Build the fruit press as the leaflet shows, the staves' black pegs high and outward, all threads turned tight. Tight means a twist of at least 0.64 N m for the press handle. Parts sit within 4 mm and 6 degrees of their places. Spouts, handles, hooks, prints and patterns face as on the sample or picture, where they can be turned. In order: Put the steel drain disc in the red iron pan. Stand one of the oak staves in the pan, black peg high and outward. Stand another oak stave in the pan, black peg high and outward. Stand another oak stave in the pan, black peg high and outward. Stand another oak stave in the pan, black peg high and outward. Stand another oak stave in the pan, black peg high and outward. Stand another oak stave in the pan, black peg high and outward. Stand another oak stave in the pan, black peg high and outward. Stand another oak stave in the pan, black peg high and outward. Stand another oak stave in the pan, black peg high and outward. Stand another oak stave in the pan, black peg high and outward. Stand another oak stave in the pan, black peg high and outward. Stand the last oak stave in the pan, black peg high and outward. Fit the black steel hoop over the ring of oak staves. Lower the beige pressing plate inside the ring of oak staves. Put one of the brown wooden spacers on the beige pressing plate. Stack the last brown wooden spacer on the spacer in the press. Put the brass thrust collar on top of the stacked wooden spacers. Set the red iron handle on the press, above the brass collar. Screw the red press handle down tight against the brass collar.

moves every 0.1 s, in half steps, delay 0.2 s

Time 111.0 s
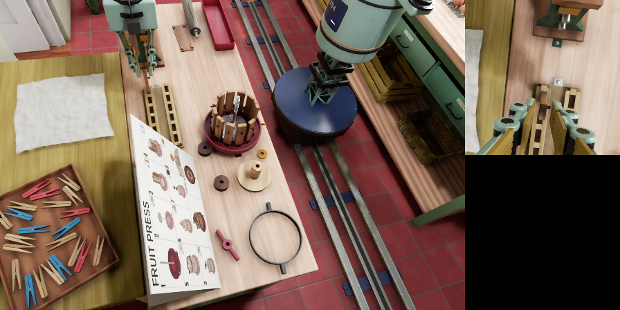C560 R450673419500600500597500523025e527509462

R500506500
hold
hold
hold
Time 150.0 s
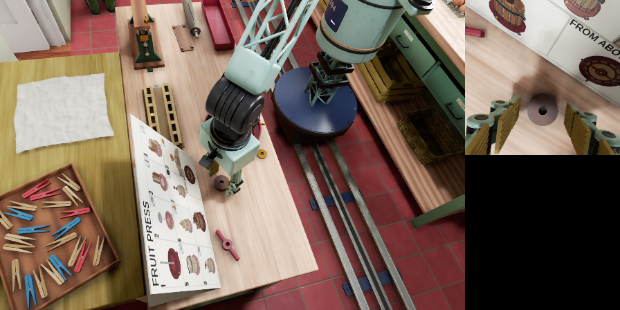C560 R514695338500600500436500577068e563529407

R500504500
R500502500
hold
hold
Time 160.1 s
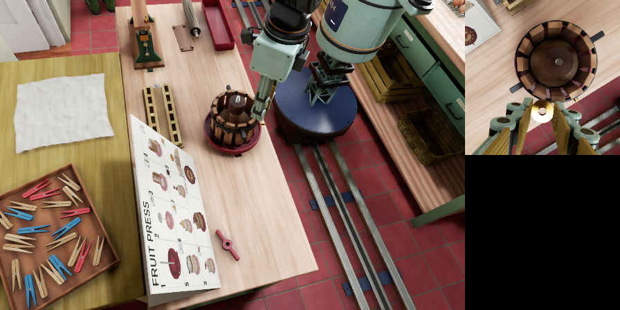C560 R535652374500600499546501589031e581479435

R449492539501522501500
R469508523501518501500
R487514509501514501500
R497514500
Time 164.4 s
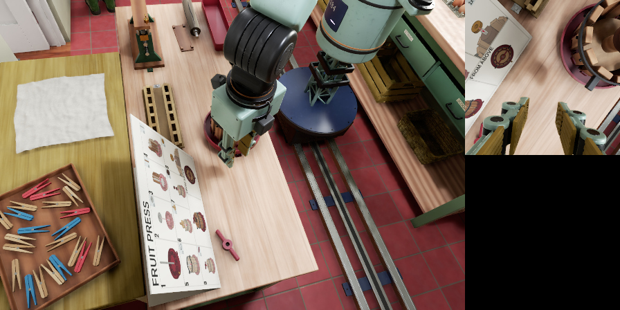C560 R520662338501600502576498565042e572507415

R497552395494510503500
R495552394496508504500
R495550396496508504500
R498550399494508503500
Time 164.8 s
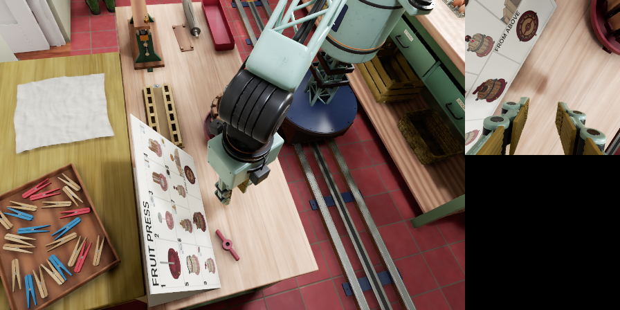C560 R519672317501600502580498560042e572528402

R497552419494510503500
R496550445494510503500
R497540467494508503500
R498530483
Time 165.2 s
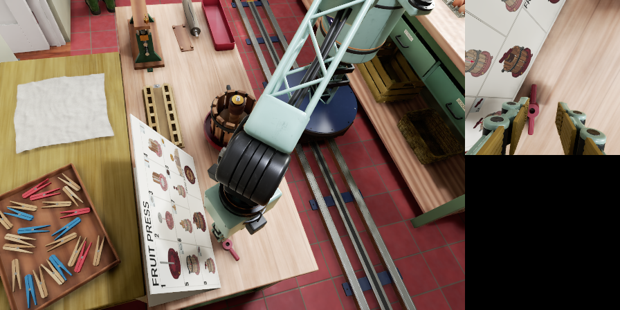C560 R519682297501600502583498555042e572555392

R497516494496502501500
R499508499
hold
hold
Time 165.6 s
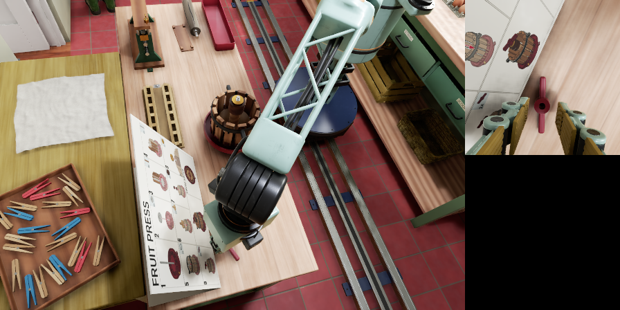C560 R518688293500600501585500552042e572564390

hold
R500514500500490500500
R500528500500482500500
R501538499500482500500
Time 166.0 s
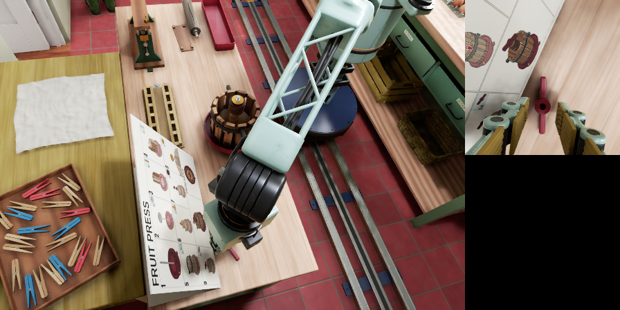C560 R518688293500600500586500552042e572563390

R501536499500490500500
R499526499
R499518499500498500472
R500508500
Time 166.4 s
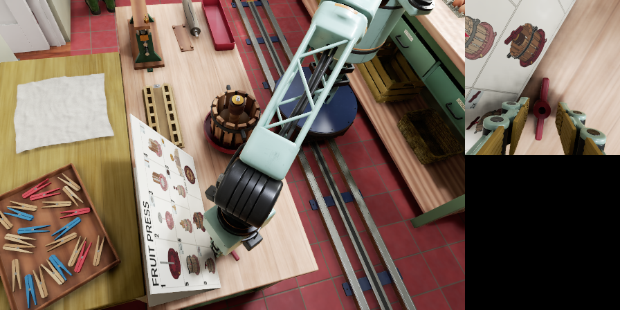C560 R519695293500600500580500561042e572568389

R500506500
hold
R500502500
hold
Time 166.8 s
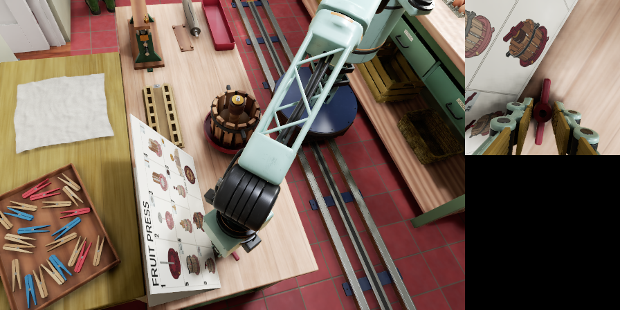C560 R518697293500600500579500561026e572570389

hold
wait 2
R500474503500488500500
R501446510500474500500
R501418528500462500500
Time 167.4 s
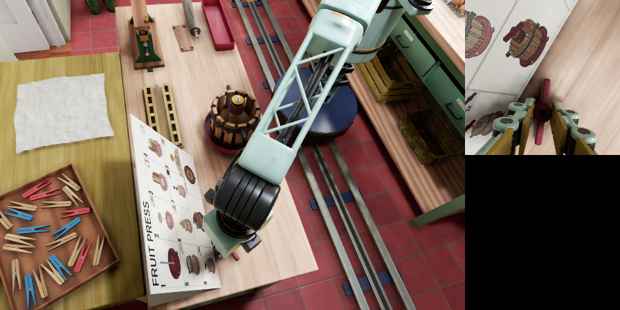C560 R518697293500600500579500561026e572570389

R502416550500456500500
R502426571501454499500
R503436589503452497500
R504448599504450499500
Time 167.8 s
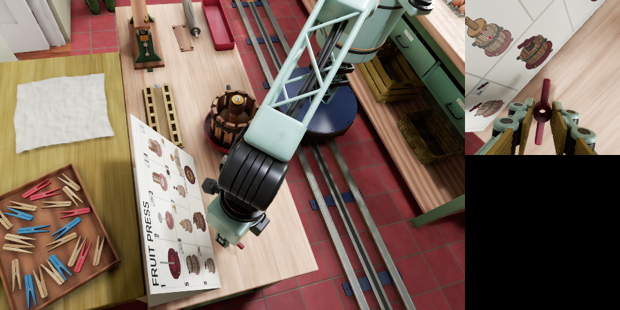C560 R519684298499600499561501579026e572551393

R503450605504448499500
R503452605506448497500
R502454606506448497500
R502454606506450497500
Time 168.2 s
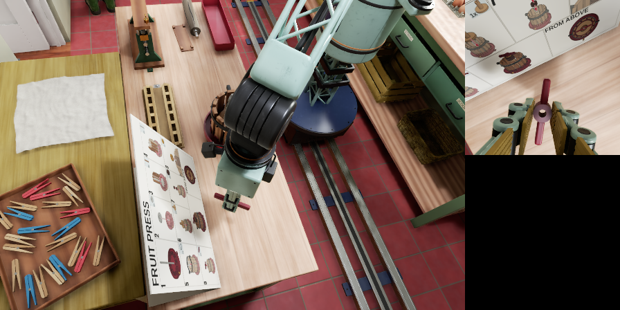C560 R519673318498600497529503596026e572523404

R505452606506450497500
R503452605507448499500
R502452603507448499500
R502452603506448497500
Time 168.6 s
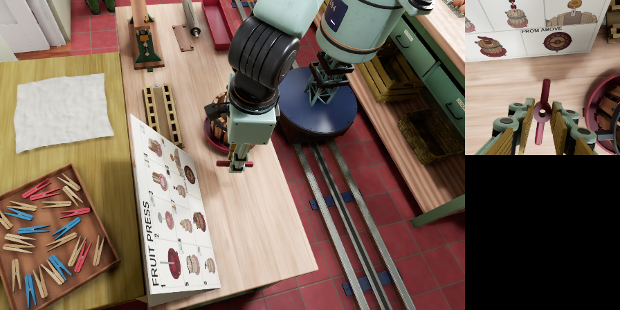C560 R520663340499600497492503600026e573503417

R502454606506450497500
R502454606504448499500
R502454606504448499500
R501466591506448497500
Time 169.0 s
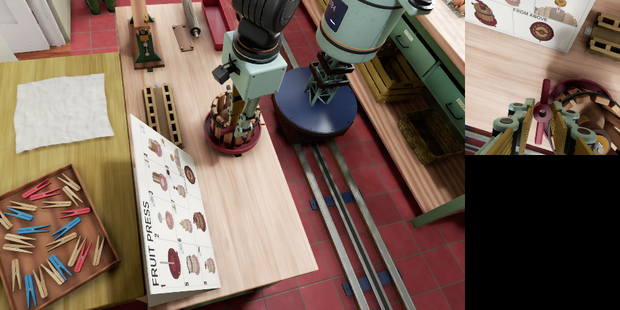C560 R521654362499600498456501590026e574487431

R501484572506448497500
R499502544507456499500
R498512521504466499500
R498514504503480500500
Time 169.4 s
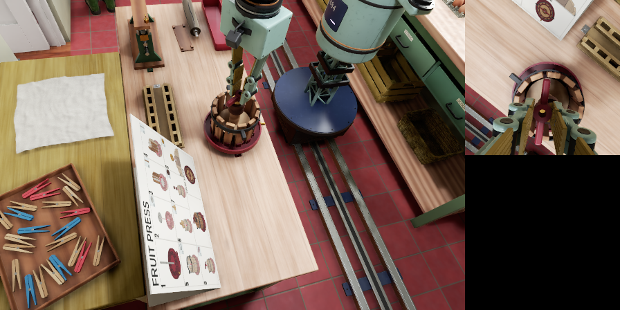C560 R522647381500600498425501566026e575476443

R499510499501490501500
hold
hold
hold
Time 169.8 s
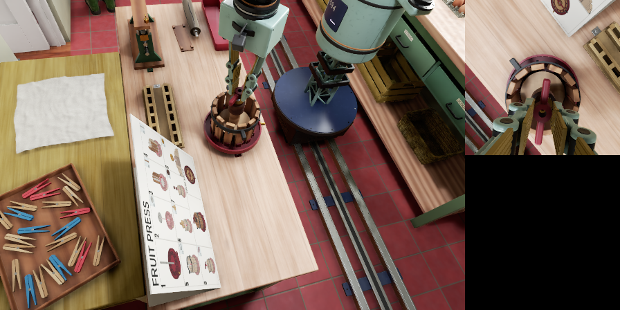C560 R522649384500600500415500553026e574477443

hold
R499500501
R500504503
R501506501
R500508500
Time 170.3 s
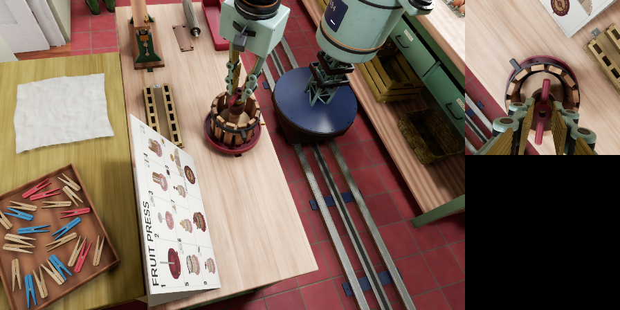C560 R522649384499600500415499552026e574477443

R500508500
R500508500
R500508500
R500508500
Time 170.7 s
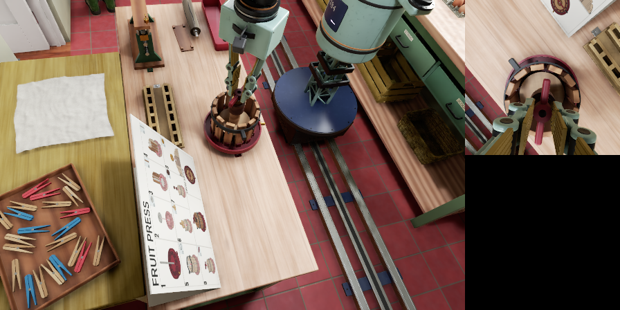C560 R522651384499600500415499553026e573478442

R500506500
R500498500
hold
hold
hold
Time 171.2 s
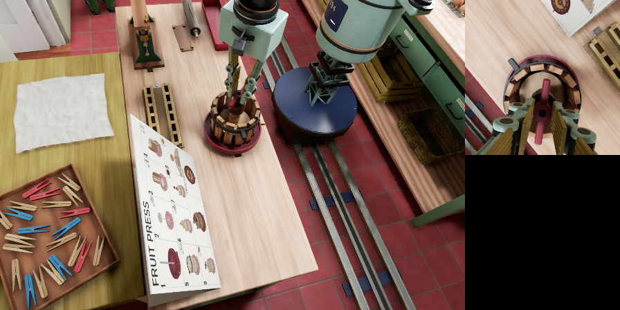C560 R522652384499600500415500552026e573478442

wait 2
R500500500500534500500
R500502500500568500500
R500502500500584500500
R500502500500584500500
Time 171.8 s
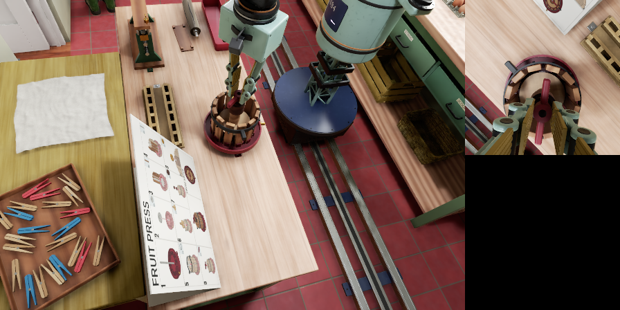C560 R522652384499600500424500565026e573478442

R500502500500584500500
R500502500500584500500
R500502500500584500500
R500502500500584500500
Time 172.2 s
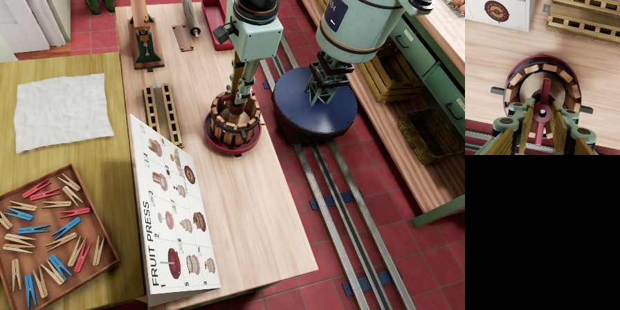C560 R521652384499600500476500597026e573478442

R500504500500584500500
R500504500500584500500
R500504500500584500500
R500504500500584500500
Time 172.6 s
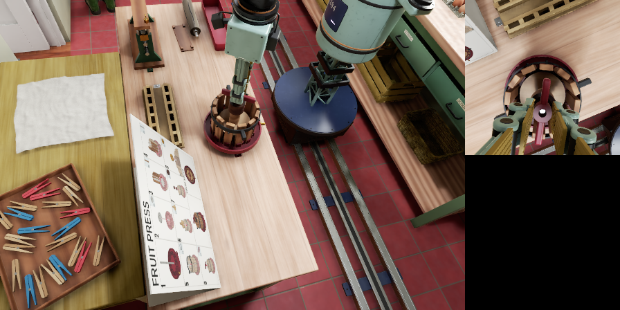C560 R521652384500600501536500593026e573479442

R500502500500584500500
R500502500500584500500
R500500500500586500500
R500500500500570500500
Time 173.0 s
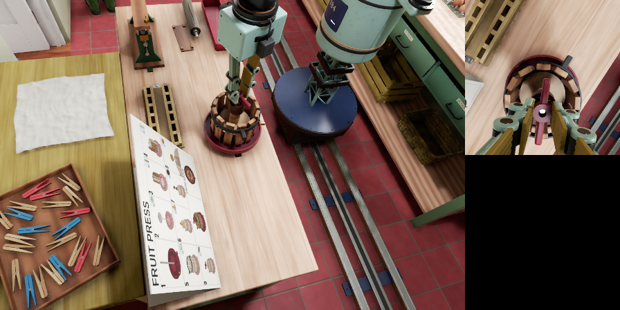C560 R521652384500600501583500555026e572479442

R500498500500536500500
hold
hold
R500500500500500500516
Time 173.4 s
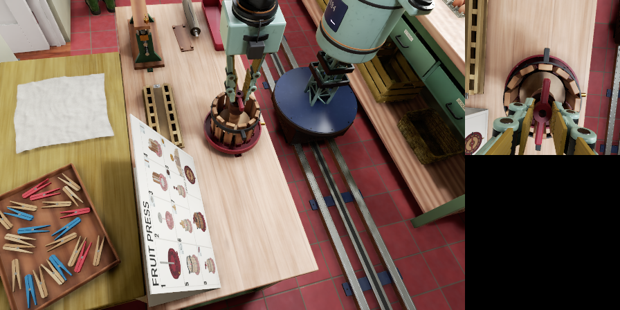C560 R521652384500600501598499519026e572479442

hold
hold
hold
hold
hold
